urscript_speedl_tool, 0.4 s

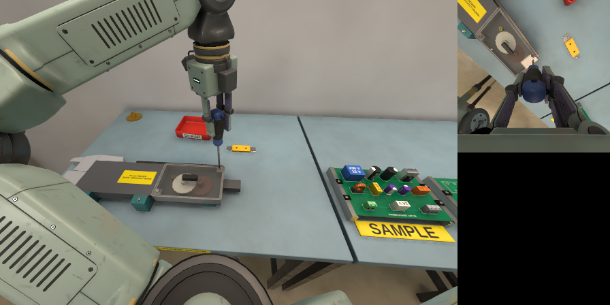R -28 241 335, 1 100 0, 67 0 74, 31. Base. Head -17 45. Camera 456, 0 71 71, 100 0 0

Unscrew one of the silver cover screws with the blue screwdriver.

speedl(in_tool([-0.001, 0.001, -0.010, -0.01, 0.00, -0.48]), a=5)
rq_move(255)
set_base([0.000, 0.000, 0.000])
set_head([0.00, 0.00])
